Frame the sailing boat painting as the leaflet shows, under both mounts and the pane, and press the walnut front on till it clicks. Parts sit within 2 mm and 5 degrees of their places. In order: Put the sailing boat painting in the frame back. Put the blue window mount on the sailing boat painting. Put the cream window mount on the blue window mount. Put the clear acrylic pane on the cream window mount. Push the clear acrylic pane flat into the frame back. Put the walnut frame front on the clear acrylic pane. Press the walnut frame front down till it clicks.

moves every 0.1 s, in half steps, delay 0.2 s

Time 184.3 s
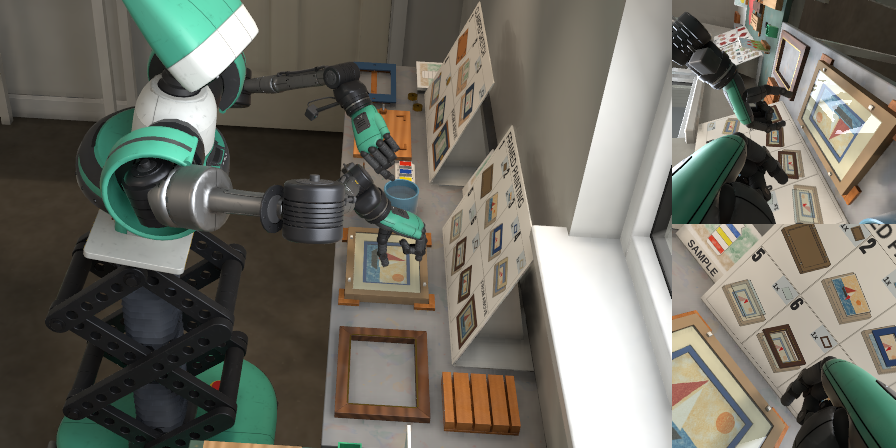C537 R547803616511599490596493527032t515513624i515577625m506544574r491540566l479539560e498718541 L541788671564577498504499600026t515482624i515425625m506457574r490460566l478461560e452781741

R485490417488464486500t500502500i500499500m500499500r500500501l501500500e431528396 L499514405
R485492417488464486500t500504500e418542395 L497516406
R485492417488462486500m500500501e405548402 L497518406498502500500
R487488417488462486500e396542415 L498514408
R485492415488464486500e388538425 L498516408
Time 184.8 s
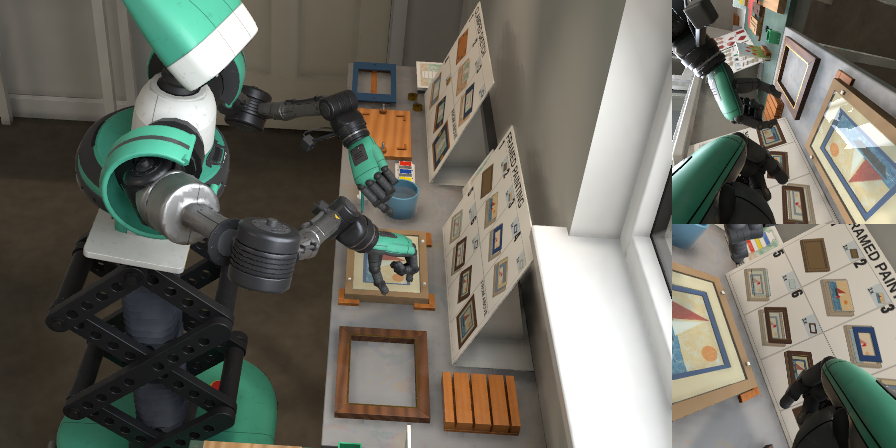C537 R543801594526595484581488557026t515518624i515575625m506543574r491540566l479539560e478725516 L539793647564577498504499600026t515482624i515425625m506457574r490460566l478461560e463790728

R485492415488464484500e384540438 L496518408500502498500
R489492416488462484500e385540452 L498516408
R490496418486464487500e393536467 L498516410
R490504418486466487500 L497520414
R491514422488468486500 L499524420
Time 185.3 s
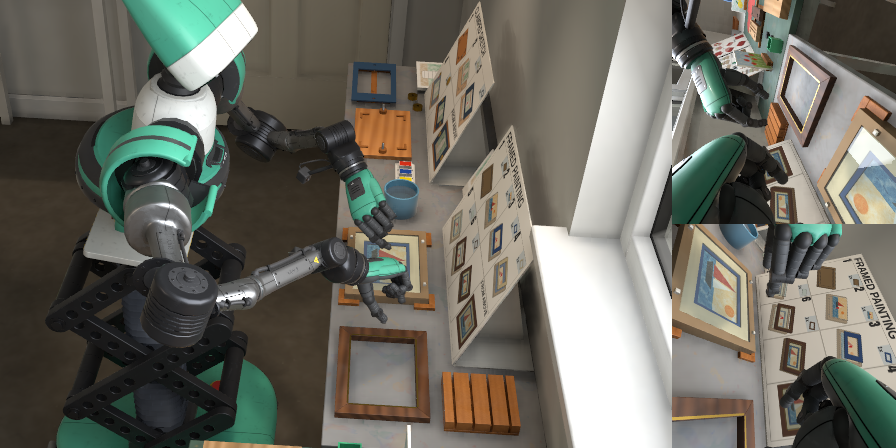C537 R539799573542589484557488581026t515518624i515575625m506543574r491540566l479539560e449735503 L538797624564577497505500600026t515482624i515425625m506457574r490460566l478461560e471797711

R492522426488468486500 L498528424
R493530430489470488500 L498530426
R493532430489470488500 L499532428498502500500
R493534430489472488500 L499532428e516498459
R491534432489472488500 L497532429e520492464
